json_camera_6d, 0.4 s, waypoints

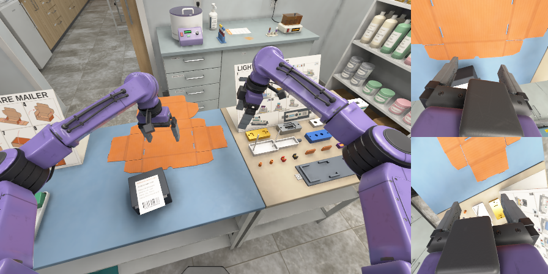R 134 -79 667, -21 64 74, 5 -75 66, 94. L -153 1 648, 11 66 74, 99 -3 -12, 94. Base. Head 0 49. Camera 629, 0 -66 -75
{"right": {"position": [0.134, -0.079, 0.667], "rotation": [-0.977, -0.173, -0.122, 0.050, -0.748, 0.662], "gripper": 0.094}, "left": {"position": [-0.153, 0.001, 0.648], "rotation": [0.054, -0.748, 0.661, 0.993, -0.032, -0.118], "gripper": 0.094}, "base": [0.000, 0.000, 0.000], "head": [0.001, 0.849]}

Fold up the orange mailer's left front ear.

{"right": {"position": [0.135, -0.079, 0.666], "rotation": [-0.977, -0.174, -0.122, 0.050, -0.748, 0.661], "gripper": 0.094}, "left": {"position": [-0.152, 0.001, 0.649], "rotation": [0.055, -0.748, 0.661, 0.993, -0.031, -0.117], "gripper": 0.094}, "base": [0.000, 0.000, 0.182], "head": [0.001, 0.849]}
